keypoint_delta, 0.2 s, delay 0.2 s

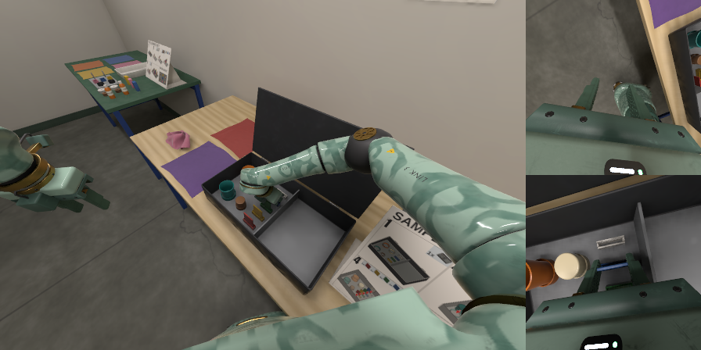R 46 563 400, 35 86 37, 72 0 -69, 45. L -406 354 222, -2 99 17, 99 0 13, 50. Base. Head -12 48. Camera 615, 0 74 67, 100 0 0

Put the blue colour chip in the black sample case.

R500504500504500496496500505 L500500500 B500500500
